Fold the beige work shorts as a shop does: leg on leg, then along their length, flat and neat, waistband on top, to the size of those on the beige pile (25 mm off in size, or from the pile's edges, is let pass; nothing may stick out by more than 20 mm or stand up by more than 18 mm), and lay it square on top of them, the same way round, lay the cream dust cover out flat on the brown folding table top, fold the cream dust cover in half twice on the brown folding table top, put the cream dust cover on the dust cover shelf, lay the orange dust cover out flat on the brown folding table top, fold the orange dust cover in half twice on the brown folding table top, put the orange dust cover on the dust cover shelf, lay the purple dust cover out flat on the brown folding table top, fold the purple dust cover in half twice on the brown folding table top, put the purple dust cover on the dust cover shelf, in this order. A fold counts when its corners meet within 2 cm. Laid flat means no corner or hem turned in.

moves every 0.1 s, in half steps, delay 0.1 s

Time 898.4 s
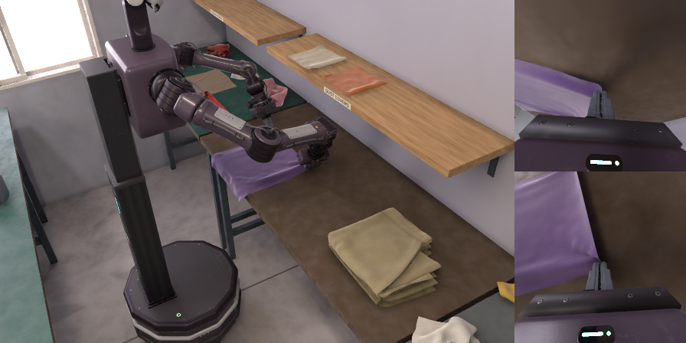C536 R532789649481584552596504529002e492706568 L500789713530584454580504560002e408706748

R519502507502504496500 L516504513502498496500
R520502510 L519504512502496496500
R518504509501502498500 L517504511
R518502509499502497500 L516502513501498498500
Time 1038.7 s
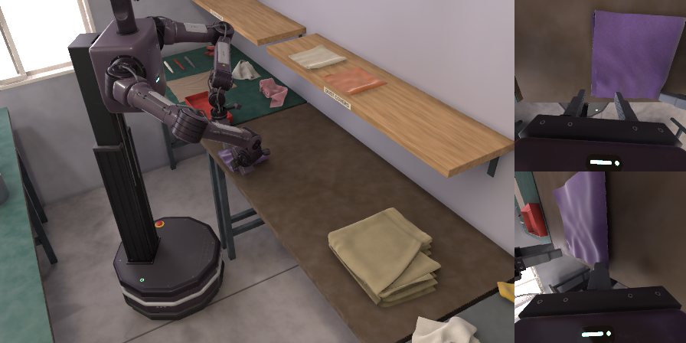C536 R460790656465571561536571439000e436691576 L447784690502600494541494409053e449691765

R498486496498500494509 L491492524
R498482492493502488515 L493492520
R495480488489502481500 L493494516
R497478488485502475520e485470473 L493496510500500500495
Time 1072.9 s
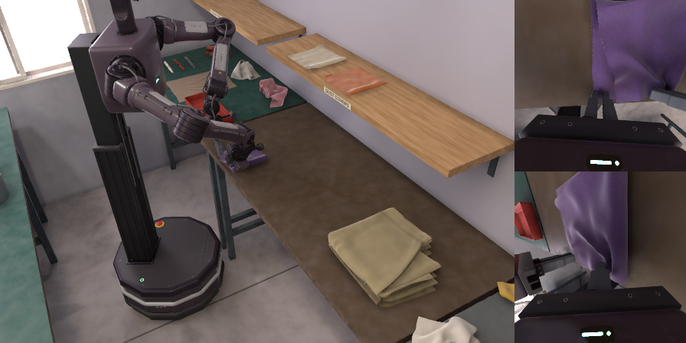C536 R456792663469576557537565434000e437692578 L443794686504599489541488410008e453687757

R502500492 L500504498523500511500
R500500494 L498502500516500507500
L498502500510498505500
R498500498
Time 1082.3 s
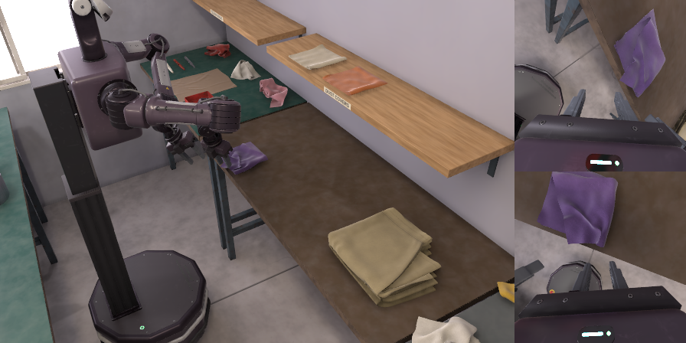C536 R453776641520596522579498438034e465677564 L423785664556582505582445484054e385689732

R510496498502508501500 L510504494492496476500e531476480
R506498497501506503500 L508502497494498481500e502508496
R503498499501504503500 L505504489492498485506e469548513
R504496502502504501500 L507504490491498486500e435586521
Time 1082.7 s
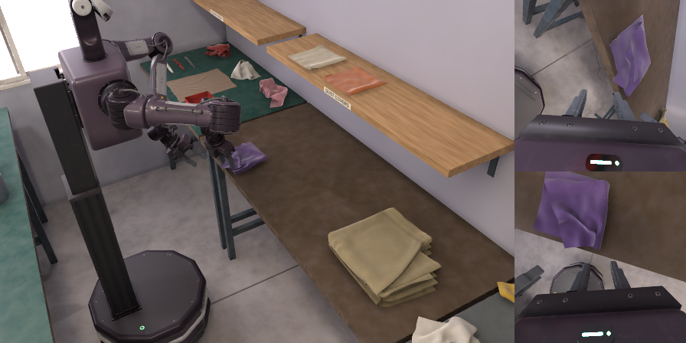C536 R455775641519596522576500434038e465677562 L425786662567574503574433490050e386691731

R506496501502506501500 L507504508494496481500e432592510
R510496498503508504500 L511508514494494472500e471576483
R513498496503510506500 L515512506492494467500e492570464
R518496496503510508500 L520514497492494464500e484574460
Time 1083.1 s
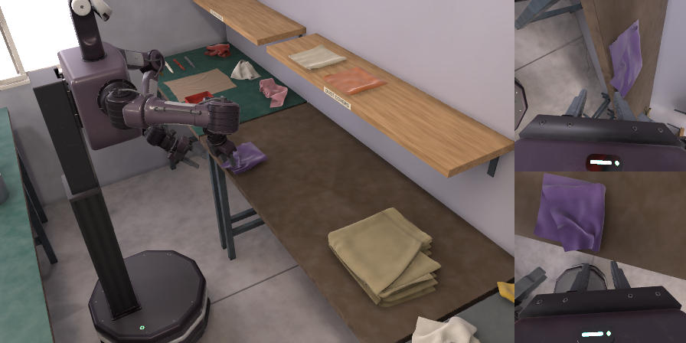C536 R458775641518596522571503430038e465677560 L428789664579561503561421497050e377709729

R519496498503512508500 L522512496493492465500e474576459
R521496499505512507500 L528512499496488464500e469576455
R520496501505512507500 L533510497500486466500e464574448
R521496502504514509500 L539508495501484467500e455572443
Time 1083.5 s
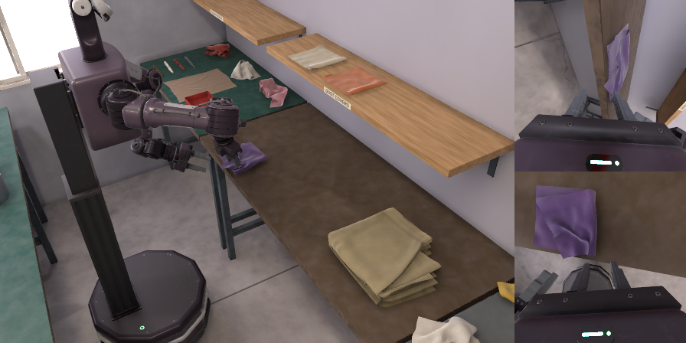C536 R463774641514596524564510424038e464677557 L434792664591540508539408504050e370725719

R520498501503512508500 L537506499503484472500e450564445
R515498501502508505500 L525504499504488479500e461546457
R508498502501506503500 L513504500504492488500e478526473
hold
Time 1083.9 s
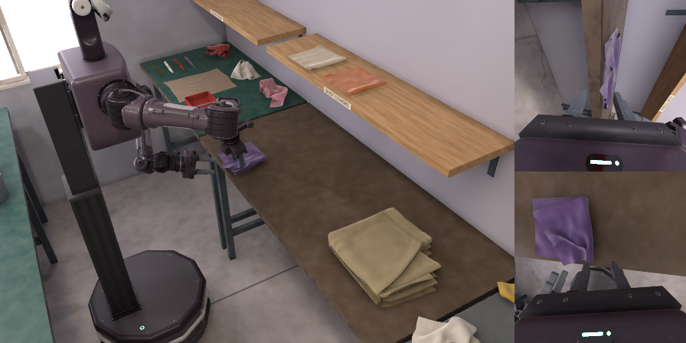C536 R466774641511596525558514420038e464677556 L440793664595525518524403505050e362735710

R499498502 L500498500
hold
L500498500
hold
L500498500500500500496
L502498501
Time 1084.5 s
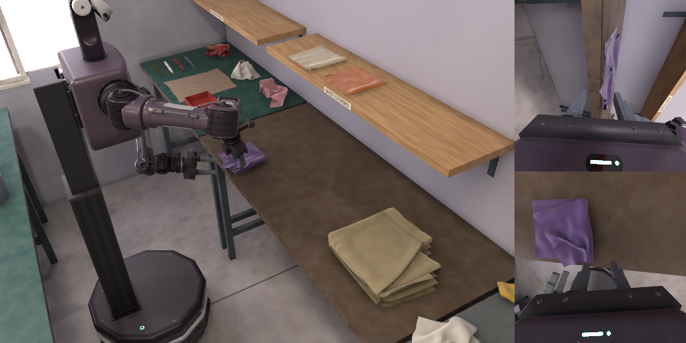C536 R466774641511596525558514420038e464677556 L440793664595524519524403504050e362736709

L505498503e492500503
L512498504500500500506e489502503
L513498505e494500503
L515498506e496500503
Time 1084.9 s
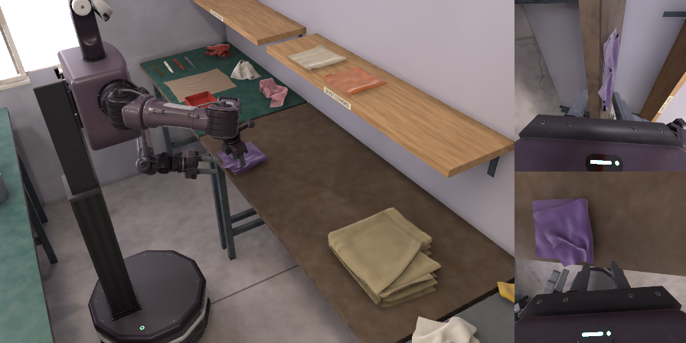C536 R466774641511596524558514420038e464677556 L443793664595525519524403504046e360736710

L517498506e495500504
L513498505e494500503
L508498502e493500501
L502496501e490502502
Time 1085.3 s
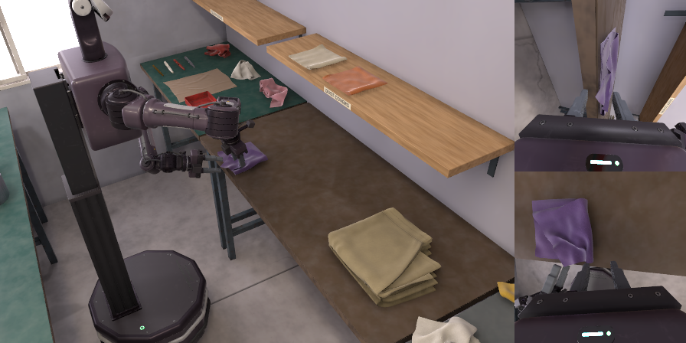C536 R466774641511596525558514420038e464677556 L446793665595525519524403505046e359736710

L497494501501500498493e489502503
L497492501e489502503
L498488499498500499487e488500505
L498488499e488500505
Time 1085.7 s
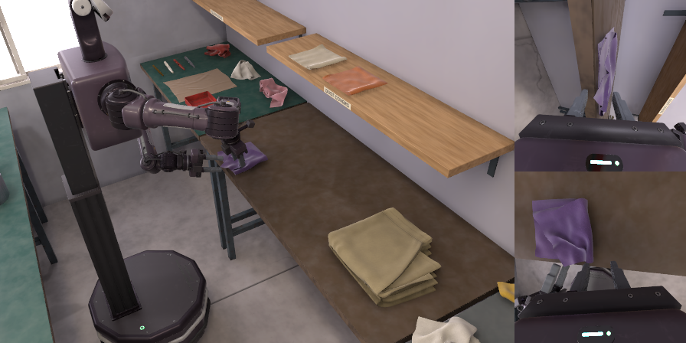C536 R466774641511596525558514420038e464677556 L446792666595524519524403504046e356737711

L497488501500500500478e487500503
L497490501e487500503
L500490500e489502503
L504490500e492502503
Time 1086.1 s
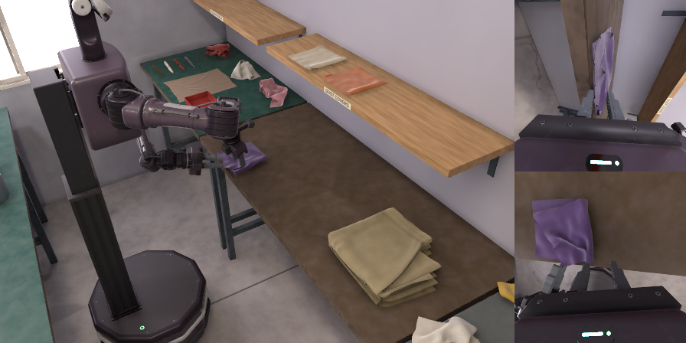C536 R466774641511596525558514420038e464677556 L446789666595524518524403505024e354737711

L506492501e493502501
L504496502e496500500
L501498503
L500498500
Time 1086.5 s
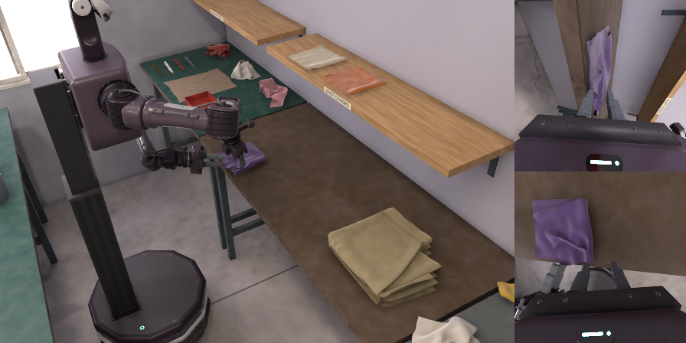C536 R466774641511596525558514420038e464677556 L448788666595524518524403505024e352737711

L500498500
hold
hold
L498500499499500506500
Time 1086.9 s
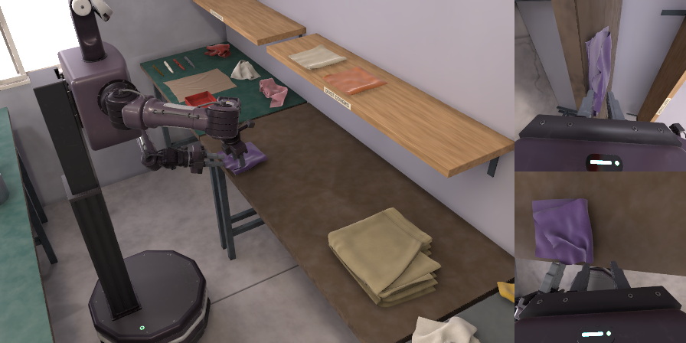C536 R466774641511596524558514420038e464677556 L448788666595524518524403505024e353737711

L500500500498500512500
L502500501495502518500
L502500501495502522500
L499502502496502525500
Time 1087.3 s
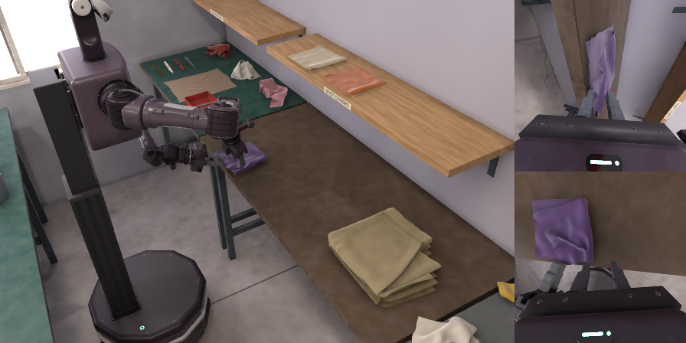C536 R466774641511596525558514420038e464677556 L449789666591537517537407507024e352735715

L500502500495502527500
L500502500495500527500
L500500500496500525500
L500502500494502524500
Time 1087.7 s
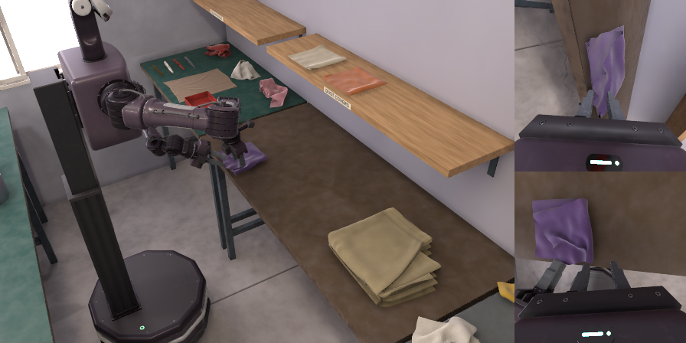C536 R466774641511596525558514420038e464677556 L449789666582555515554417510024e352732719

L503502499493502526500
L502502501495502527500
L500500500496504525500
L499500502497502519500
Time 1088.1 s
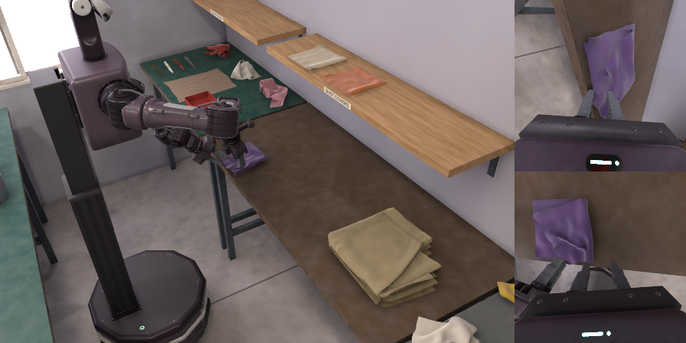C536 R466774641511596524558514420038e464677556 L450790666570571511570429511024e350730721

L497500501499502511500
hold
L498500499499500502500
hold
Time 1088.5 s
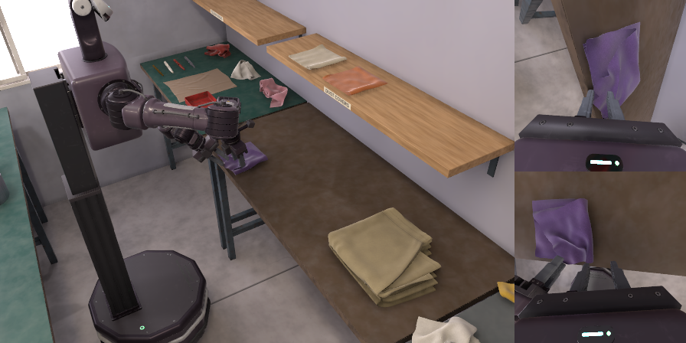C536 R466774641511596524558514420038e464677556 L450790667566574510573433511024e349731721

hold
L496498500
L493498501500500500496
L493500501
L493500501500500500491
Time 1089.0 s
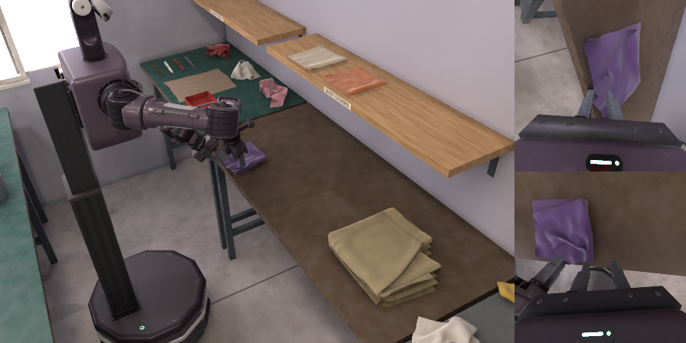C536 R466774641511596524558514420038e464677556 L449790667566575510574433512024e348731721

L494500499
L494502499500500500493
L495502497
L494502499
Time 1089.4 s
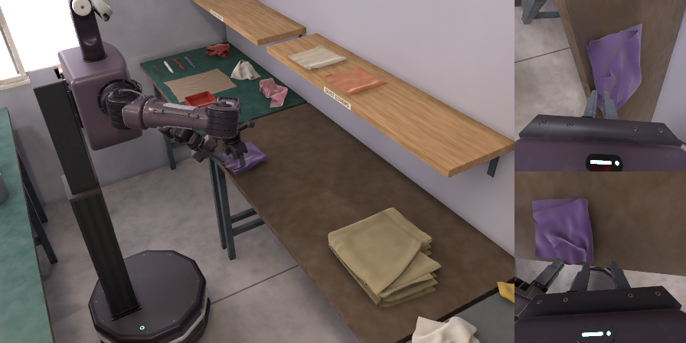C536 R466774641511596524558514420038e464677556 L448791667566575510574433512010e348731721

L494502499
L494502499501500498490
L494502499
L496504500
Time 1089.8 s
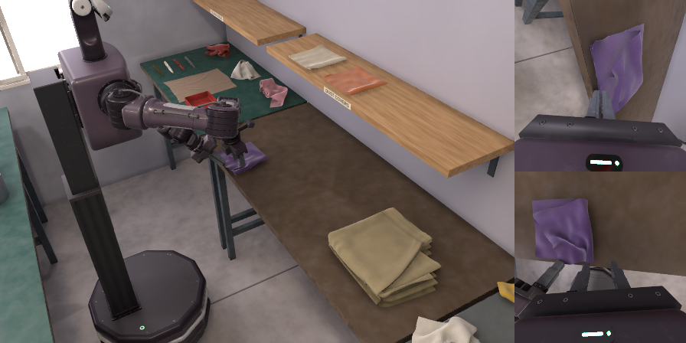C536 R466774641511596524558514420038e464677556 L447791666566574511573433511002e348731722

L496502500
hold
hold
hold
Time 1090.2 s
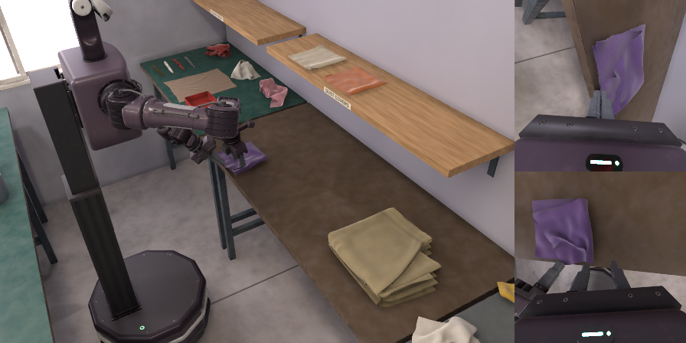C536 R466774641511596524558514420038e464677556 L447792667566574511573433511002e348731722

hold
L497492501500502496500
L496486503500504491500
L494482508501506485500e501480523
L494478512503510481500
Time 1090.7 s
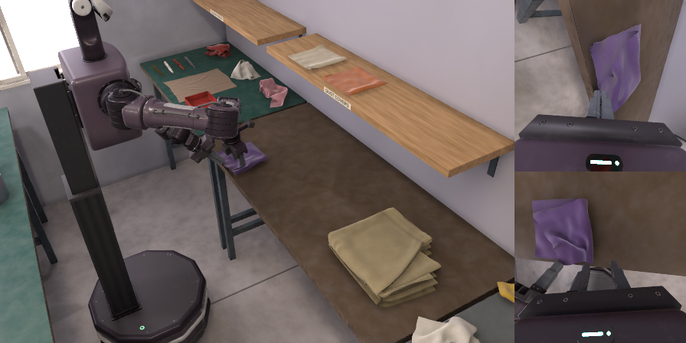C536 R466774641511596525558514420038e464677556 L446790667571570509569428509002e348728725

L494480517501514480500
L493486519499516479500
L491490522500518482500
L490490524502518483500
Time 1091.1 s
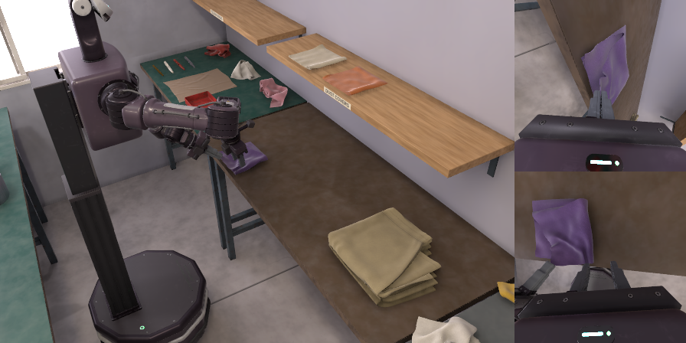C536 R466774641511596524558514420038e464677556 L445786672581559500559419501001e343722731

L491494527499518484500
L492496528499518484500
L493500526499518484500
L493506526498516486500
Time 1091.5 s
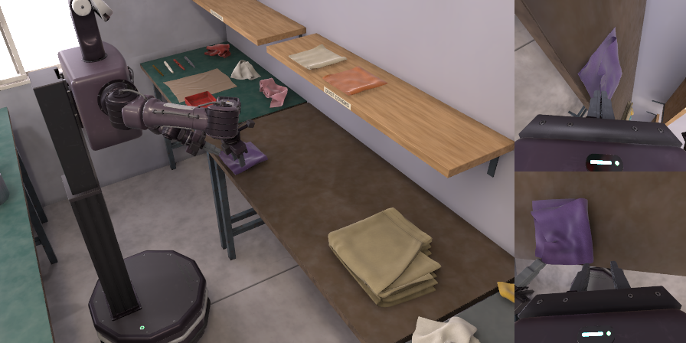C536 R466774641511596524558514420038e464677556 L444786678587548488548412494001e338717735

L494510524497516487500
L495514522498514490500
L496512516499510493500
L498506508500506496500
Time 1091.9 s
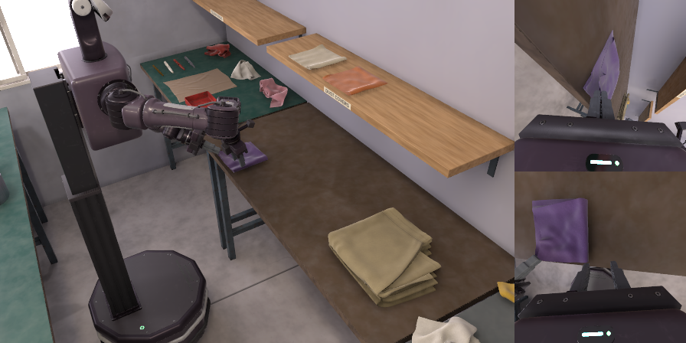C536 R466774641511596524558514420038e464677556 L443788683589541479540409491001e336714737

L499502502
hold
hold
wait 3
L499498497
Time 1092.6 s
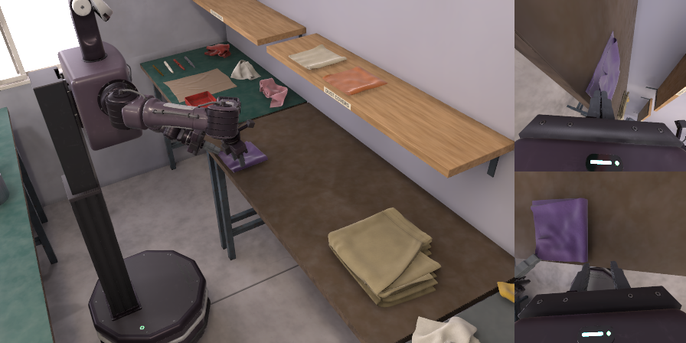C536 R466774641511596524558514420038e464677556 L443789683589541478540409490001e336714737

hold
hold
hold
R498498512501494498500 L498500499500502500500
R497498528502486496490
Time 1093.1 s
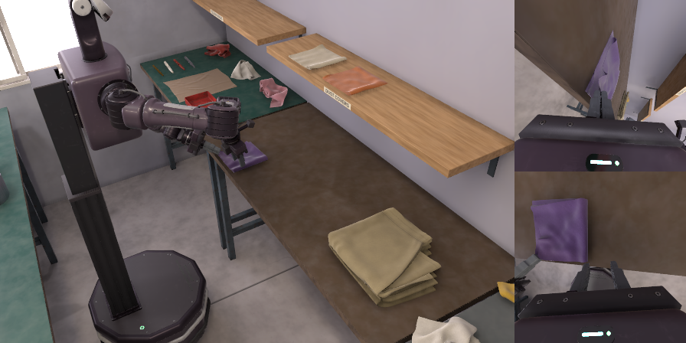C536 R466774641511596525558514420038e464677557 L443789683589541478540409490001e336714737

R496500543500480496500e509496543 L499500502
R495502554499476493484e510498555 L499502502500502500500
R497504559502474492500e507500556 L499502502
R497506557502474492495 L499502502
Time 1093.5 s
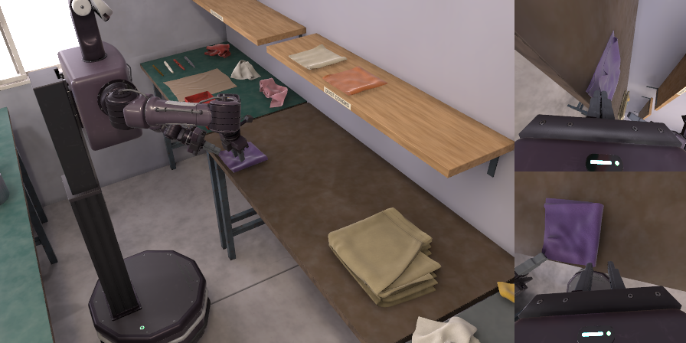C536 R466775652511596527571511431022e466677567 L443789683588541477540409489001e336714737

R500506556502476492500
R499506558501476494495 L498500499
R499508558501476494500 L498502499
R499510558504476493496 L498502499
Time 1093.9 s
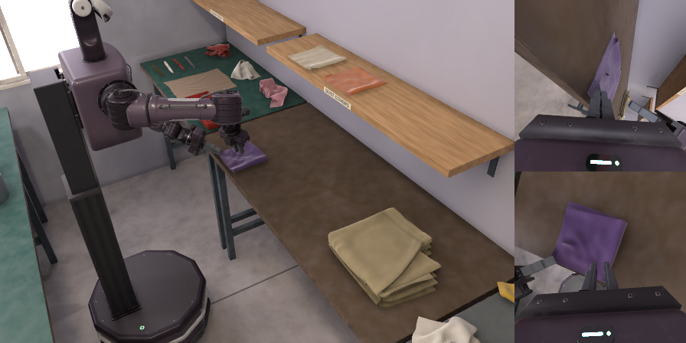C536 R466776665511595529584507446012e466678579 L443790684588541477540409489001e336715737

R499512558504478493500 L498502499
R501514555503478495494e490506558 L498502499
R499516554503480495500
R501516555503482495500 L500502500
